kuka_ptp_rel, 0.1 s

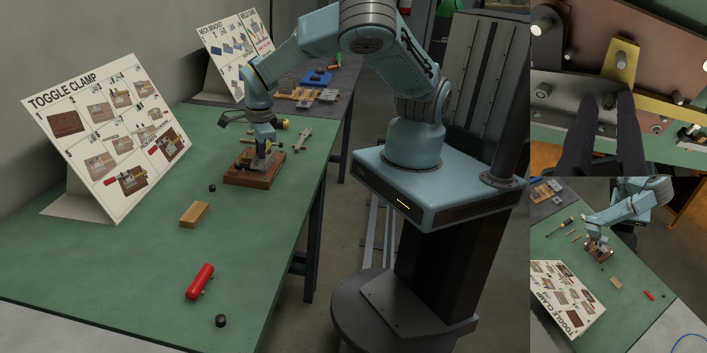R joints -31 55 -70 122 47 67 91, 461 -124 905, -1 -1 -100, -11 -99 1, 18. Torso joints 524. Base. Camera 823 767 1363, -34 -80 -49, -92 39 1

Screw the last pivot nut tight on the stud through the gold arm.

PTP_REL {A1 1.21, A2 -2.00, A3 2.84, A4 -0.33, A5 -1.18, A6 -3.13, A7 -8.89}
